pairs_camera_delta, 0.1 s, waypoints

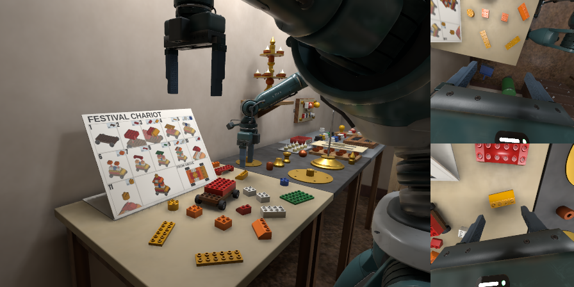R 122 71 1016, -2 98 20, 44 -17 88, 78. L -41 -102 484, -3 98 21, 76 16 -63, 103. Base. Camera 346, 3 -98 -21

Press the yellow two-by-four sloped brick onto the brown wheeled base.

R: position x=-1 y=+4 z=+1 rotation rx=+0.2 ry=-0.4 rz=-0.1 | L: position x=+0 y=+1 z=+1 | base forward=+0 left=+0 turn_left=+0.0
